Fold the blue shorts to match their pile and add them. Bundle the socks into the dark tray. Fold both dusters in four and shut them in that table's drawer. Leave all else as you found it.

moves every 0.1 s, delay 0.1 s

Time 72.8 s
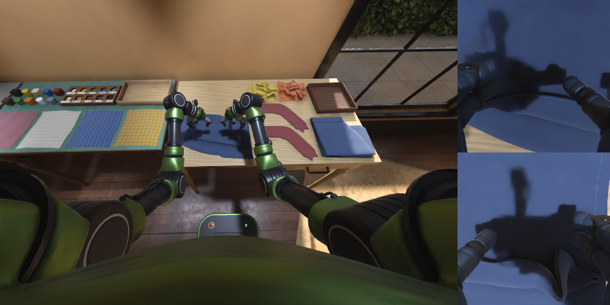C562 R506673389500598521600500501075t500454646i512545646m488546647e543639295 L459673388499598521600501501061t500537645i512459647m488459647e444641292 E500562

R500522496492500500500t500501500i500498500m500498500 L501522495491500500500
R501519492492500500500t500509500i500493500m500493500 L500518493492500500500
R501511488t500497500i500502500m500501500 L500511489
R501505483 L500505485
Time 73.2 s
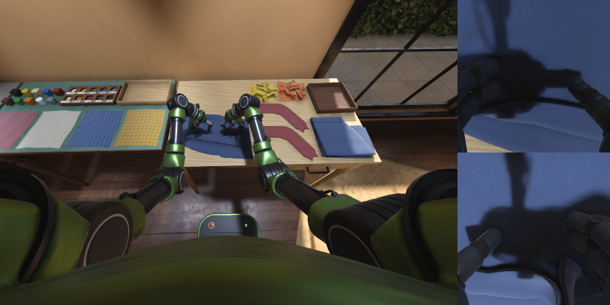C562 R505681388500599511600500501066t500459645i512541646m488542647e543637298 L460680387500599511600500501068t500543645i512458647m488458647e444639295 E500562

R500501478 L501501480
R500499474 L501499477
R501499471 L501499475
R501499470 L500499475
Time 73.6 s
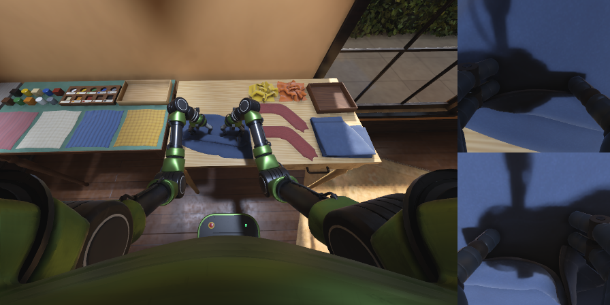C562 R505682381500600509600500501069t500457645i512543646m488543647e544640293 L460682381500600509600500501069t500544645i512458647m488458647e444642291 E500562

R501500470 L500500476
R500500472 L500500477
R500500472 L501499478
R501499472501500500500 L501499478501500500500
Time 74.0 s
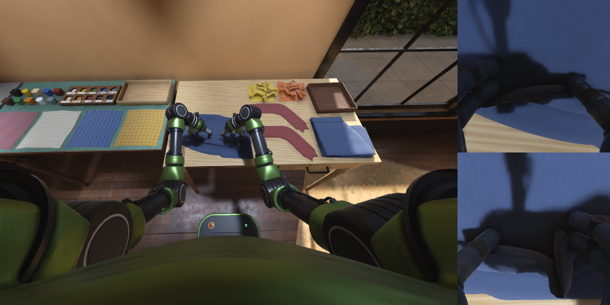C562 R506682372500600509600500501069t500456645i512543646m488543647e545645285 L460682373500600509600500501069t500544645i512458647m488458647e444646283 E500562

R501499472 L501500478
R502499472502500500500 L501499479502500500500
R501500472 L500499479
R501500472 L500500479
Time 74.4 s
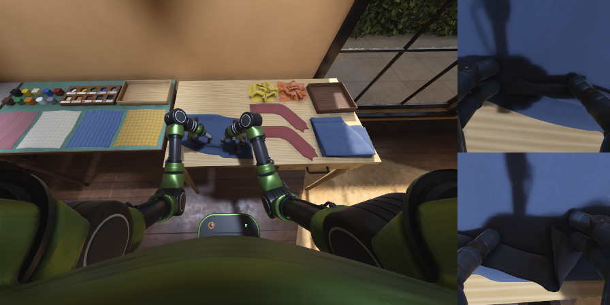C562 R506682362500599510600500501069t500456645i512543646m488543647e547648276 L460682366500599510600500501069t500544645i512458647m488458647e444648276 E500562

R501500473501500500500 L500500480501500500500
R502500473 L501500480502500500500
R502500474502500500500 L501499481
R502499475 L501499481
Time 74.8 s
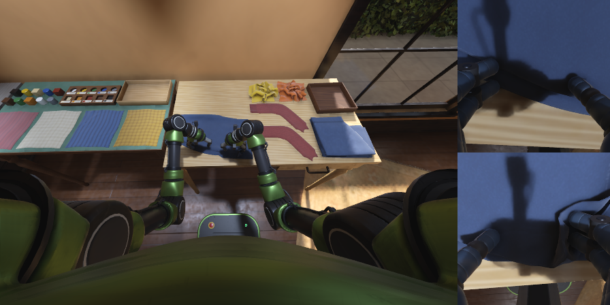C562 R506682353500599512600500501069t500456645i512543646m488543647e549651267 L460682359500599512600500501069t500544645i512458647m488458647e444650269 E500562

R502498477502500500500 L500499481502500500500
R502497479502500500500 L500497481503500500500
R502492481504500500500 L498491482504500500500
R503485483505500500500 L497485483505500500500
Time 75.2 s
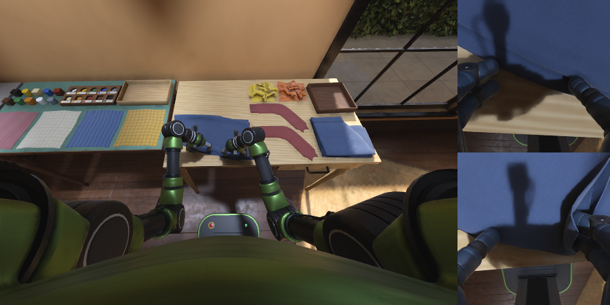C561 R507682346500599514600500501070t500456645i512543646m488543647e551652260 L460682353500599515600500501069t500544645i512458647m488458647e444652262 E500562

R503483486505500500500 L497483486505500500500
R502485489504500500500 L498485489
R501490493 L499490494502500501500
L499495497
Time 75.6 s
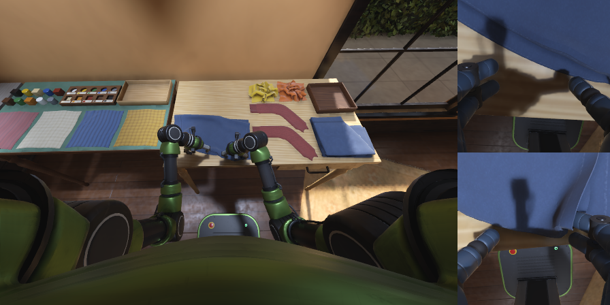C561 R508677341500598520600500501070t500456645i512543646m488543647e553653254 L459677349500598520600500501069t500544645i512458647m488458647e444652257 E500562

hold
hold
hold
hold
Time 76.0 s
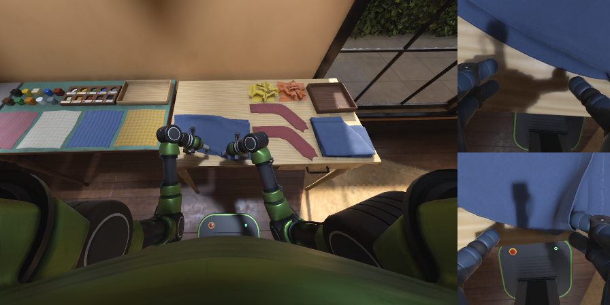C561 R508676340500598521600500501070t500456645i512543646m488543647e553653253 L459676348499598521600500501069t500544645i512458647m488458647e444653256 E500562

hold
R504499497i500499500m500499500
R508498495t500501500m500499500
R513496491t500506500i500496500m500496500
R517495488t500504500m500497500
R520495485t500507500i500494500m500494500
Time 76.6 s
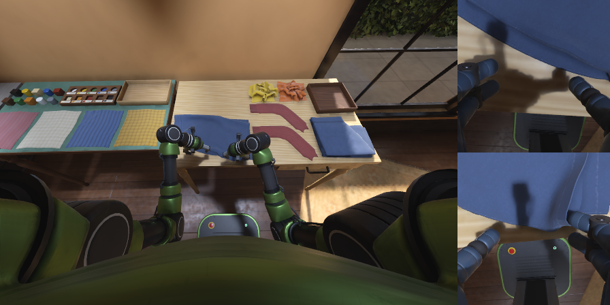C561 R510675339500598521600500501067t500458645i512542646m488542647e554653252 L459676348499598521600500501069t500544645i512458647m488458647e444653256 E500562

R520495485t500513498i500489499m500489499
R517496487t500503500i500498500m500498500
R514497490t500497500i500502500m500501500
R508498494
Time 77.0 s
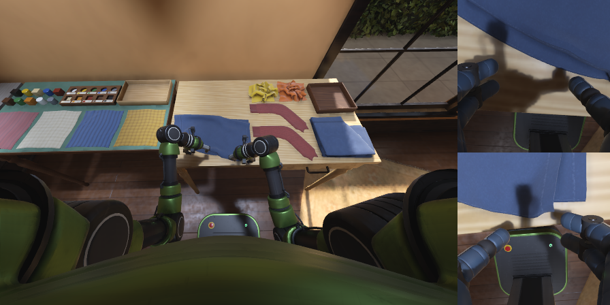C561 R516674334500598521600500501048t500468644i512533646m488534646e555653246 L459676348499598521600500501069t500544645i512458647m488458647e444653256 E500562

Rt500495501
R501499498
hold
hold
R500498499 L500498499
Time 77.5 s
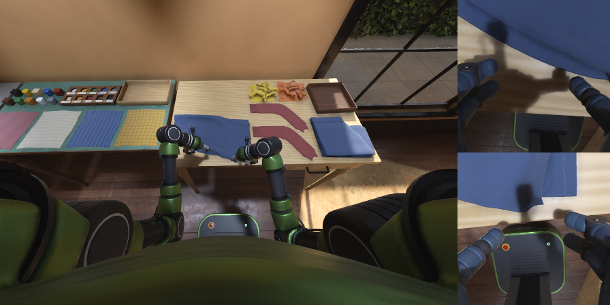C561 R519673333500598521600500501060t500461646i512538646m488537647e556653245 L459676348499598521600500501069t500544645i512458647m488458647e444653256 E500562

R500493499e500493501 L500493499e500493500
R500485499e500485501 L500485499e500485500
R500477499e500478501 L501477499e500478500
R500470499e499475502 L501470499e500475502
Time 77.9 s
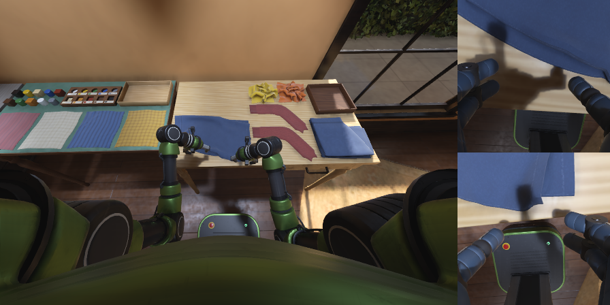C561 R519673333500598521600500501060t500461646i512538646m488537647e556654245 L459675348499598521600500501069t500544645i512458647m488458647e444654256 E500562

R500468499e499474503 L500467499e500474503
R500469499e499474503 L500469499e500474502
R500472500e500474501 L500472499e500474501
R500474500e500474500 L500474499e500474500
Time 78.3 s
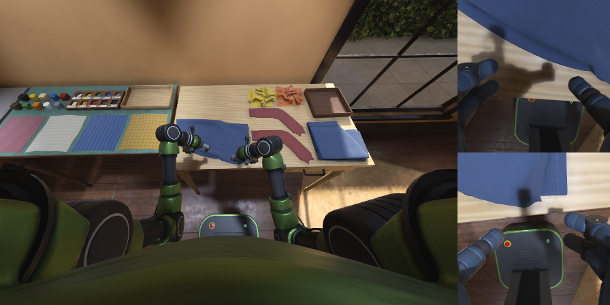C561 R519671333500598521600500501060t500461646i512538646m488537647e556654246 L459674348499598521600501501069t500544645i512458647m488458647e444654257 E500562

R500475499e500474500 L500474499e500474500
R500474499e500474500 L500474499e500474500
R500473499e500474500 L500474499e500474500
R500473499e500474500 L500473499e500474500
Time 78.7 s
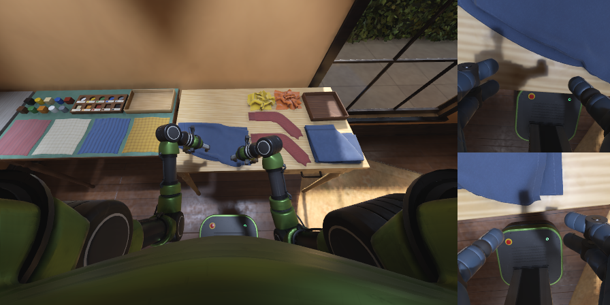C561 R518672333500598521600500501060t500461646i512538646m488537647e556654246 L459674348499598521600500501069t500544645i512458647m488458647e444654257 E500562

R500474499e500474500 L500474499e500474500
R500477499e500474499 L500477499e500474499
R500483499e501476497 L500482499e500476497
R501490499
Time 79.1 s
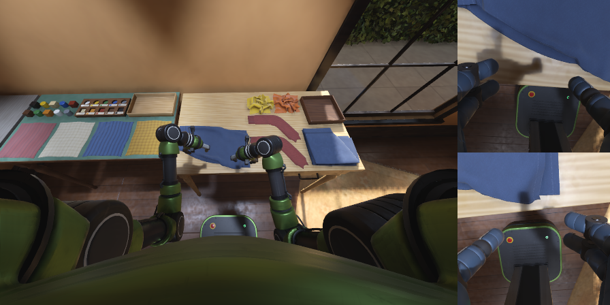C561 R518672333500598521600500501060t500461646i512538646m488537647e556654246 L459674348499598521600500501069t500544645i512458647m488458647e444654257 E500562

hold
hold
R500499499
hold
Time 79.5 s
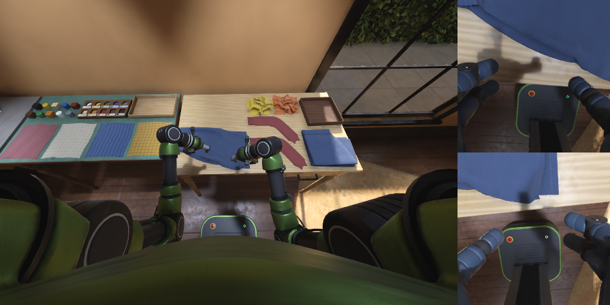C561 R519673333500598521600500501060t500461646i512538646m488537647e556653245 L459676348499598521600500501069t500544645i512458647m488458647e444653256 E500562

hold
hold
B503502500
B510508500
L500500500 B521517500
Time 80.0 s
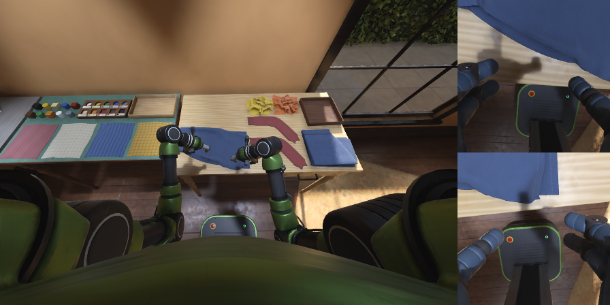C561 R518673333500598521600500501060t500461646i512538646m488537647e555653245 L459675348499598521600501501069t500544645i512458647m488458647e444653257 E500562

B531525500
B539531500
B545536501
B547538501
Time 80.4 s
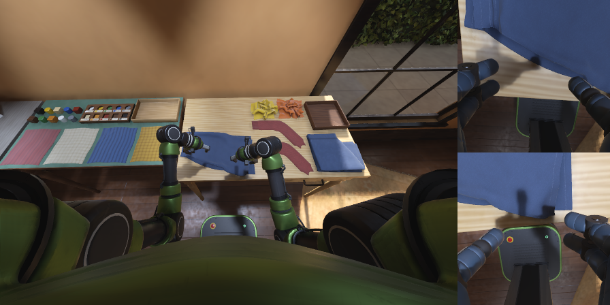C561 R518673334500598521600500501060t500461646i512538646m488537647e555653246 L458675349499598521600501501069t500544645i512458647m488458647e443653257 E500562

B547537500
B543534500
B537530500
B529524500
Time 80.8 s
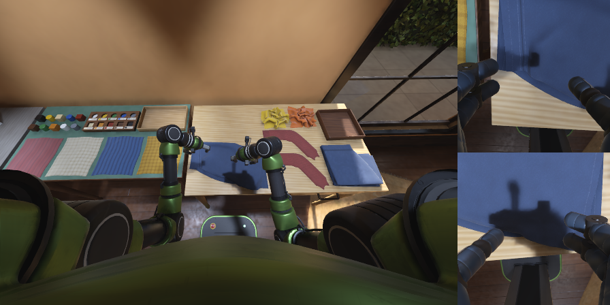C562 R519673332500598520600500501060t500461646i512538646m488537647e557653244 L459676348499598520600500501069t500544645i512458647m488458647e445652255 E500562

B519516500
B508507500
hold
hold
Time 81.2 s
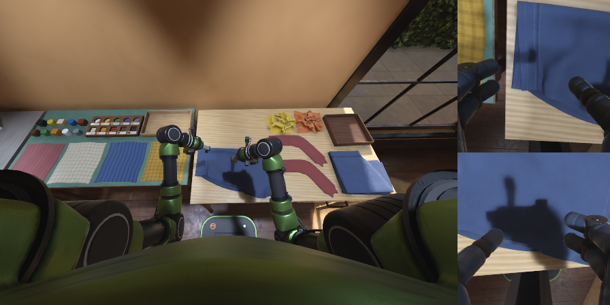C562 R519673332500598520600499501060t500461646i512538646m488537647e558653242 L460676347500598520600500501069t500544645i512458647m488458647e446652254 E500562

hold
hold
hold
hold
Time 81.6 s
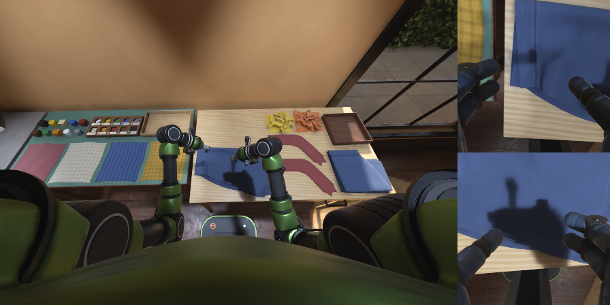C561 R518673333500598521600500501060t500461646i512538646m488537647e555653246 L459675348499598521600501501069t500544645i512458647m488458647e444653257 E500562

hold
hold
hold
hold
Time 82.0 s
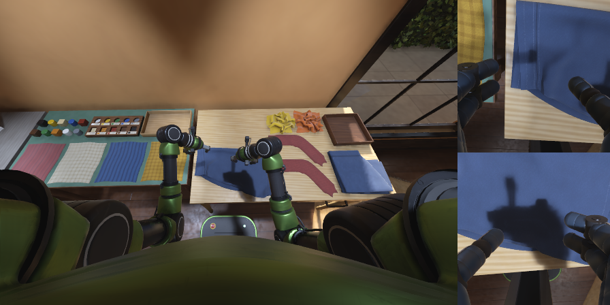C561 R519673333500598521600500501060t500461646i512538646m488537647e556653245 L459676348499598521600500501069t500544645i512458647m488458647e445653256 E500562

hold
hold
R491500499t500501500i500499500 L498500504t500499500
R480500498i500500501 L495501508
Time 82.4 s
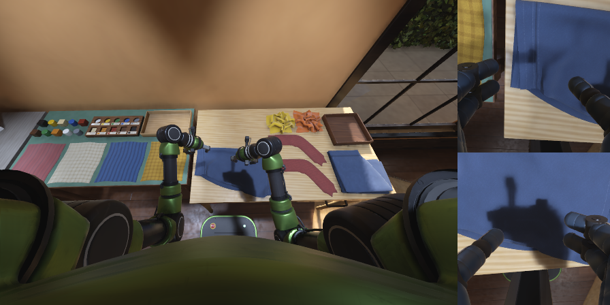C561 R519673333500598521600500501060t500461646i512538646m488537647e556653245 L459676348499598521600500501069t500544645i512458647m488458647e444653256 E500562

R466501498499500500500t500505499i500496500m500496500 L492503515499500500500t500493500i500505500m500505500
R456502498498500500500t500503500i500497500m500498500 L490505520498500500500t500497500i500503500m500503500
R451503498t500508499i500494499m500494499 L489507523t500493500i500505500m500505500
R450504498498500500500t500501500i500498500m500498500 L489508523498500500500t500484497i500513498m500513498
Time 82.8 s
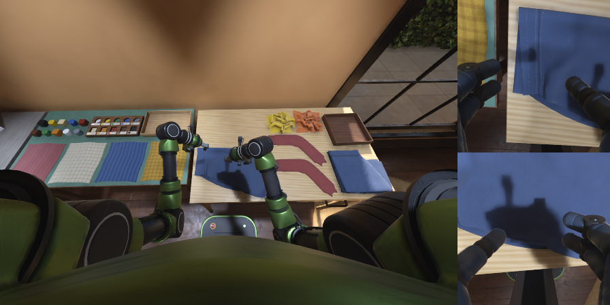C561 R509674333500598520600500501055t500464645i512536647m488536647e555653248 L457677353499598520600500501063t500540645i512460647m488460647e444652261 E500562

R451506498t500505500i500496500m500496500 L489509521t500496500i500503500m500503500
R452507498498500501500t500500501i500500501m500500501 L491510519499500500500t500488498i500511499m500511499
R454509498t500499500 L492511517499500500500t500505502i500498501m500498501
R455510498498500501500t500499500i500499500m500499500 L493512517498500500500t500502501i500501500m500501500
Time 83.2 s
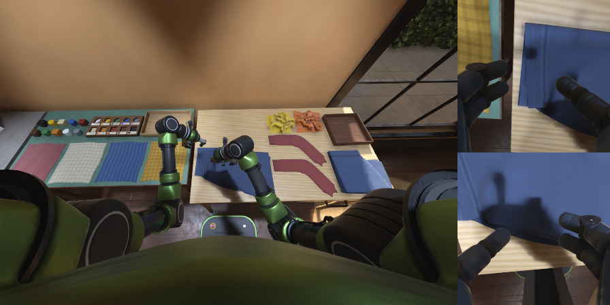C562 R492676332501598517600499501047t500468645i512532646m488532646e551653254 L453680360499598517600500501047t500531644i512467646m488467646e443651268 E500562

R457511498 L494513516
R458512498i500499500m500499500 L495513514498500500500t500500501i500501500m500501500
R459513499499500501500t500505499i500496499m500496499 L497514512t500499500
R461514498498500501500t500501500i500499500m500499500 L498514510499500500500
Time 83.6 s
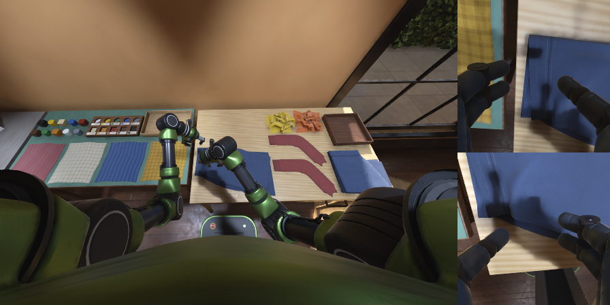C562 R477680332501599515600499501048t500467645i512532647m488532647e545652259 L451685366500599515600500501047t500533646i512468646m488468646e442649274 E500562

R462517499497499501500t500506499i500495499m500495499 L500516509498500500500
R464522500497499501500t500499500i500500501m500501500 L500517509498500500500
R466528501497500501500m500501500 L501520507497500500500
R468532502497500501500 L501521506497500500500
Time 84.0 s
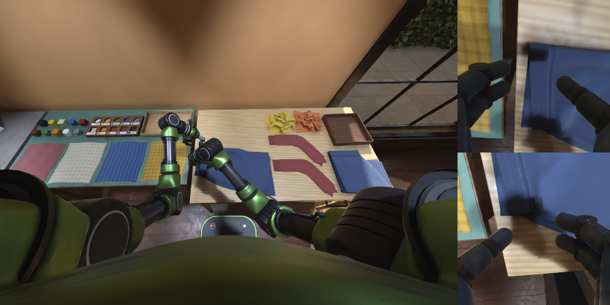C561 R463686332500599512600499502041t500471645i512529646m488529646e539650264 L450690370500599513600500501045t500532646i512469646m488469646e442648278 E500562

R474530502t500499501i500501500 L501518504497500500500
R481524501498500501500 L500515502
R489514500
L501503500
